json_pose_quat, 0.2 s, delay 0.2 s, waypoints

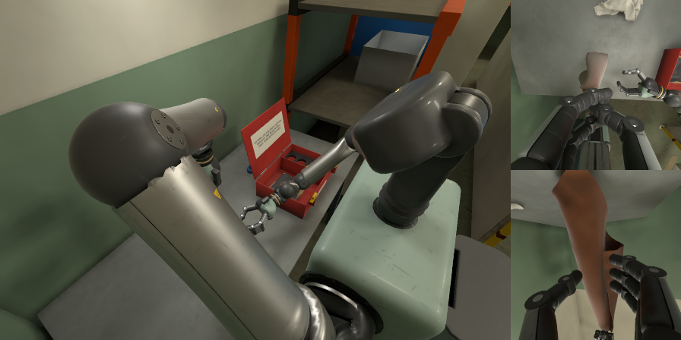R 457 -93 197, 25 95 -18, -97 26 0, 40, tips 0 -30 144, 23 28 146, 0 28 147, -23 28 146. L 487 31 467, 0 1 -100, -1 -100 -1, 0, tips 0 -1 141, 23 13 139, 0 -14 149, -23 13 140. Base. Camera 102 329 1016, 43 -59 -69, -82 -58 -1
{"right": {"position": [0.457, -0.093, 0.197], "rotation": [0.506, -0.468, 0.610, 0.392], "gripper": 0.040, "thumb": [0.000, -0.030, 0.144], "index": [0.023, 0.028, 0.146], "middle": [0.000, 0.028, 0.147], "ring": [-0.023, 0.028, 0.146]}, "left": {"position": [0.487, 0.031, 0.467], "rotation": [0.004, -1.000, 0.004, 0.001], "gripper": 0.000, "thumb": [0.000, -0.001, 0.141], "index": [0.023, 0.013, 0.139], "middle": [0.000, -0.014, 0.149], "ring": [-0.023, 0.013, 0.140]}, "base": [0.000, 0.000, 0.000]}

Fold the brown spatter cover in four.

{"right": {"position": [0.442, -0.069, 0.200], "rotation": [0.526, -0.438, 0.627, 0.371], "middle": [0.000, 0.029, 0.146]}, "left": {"position": [0.481, 0.031, 0.472], "rotation": [0.000, -1.000, 0.004, 0.000], "thumb": [0.000, -0.016, 0.130], "index": [0.023, 0.013, 0.140], "middle": [0.000, 0.010, 0.139]}}
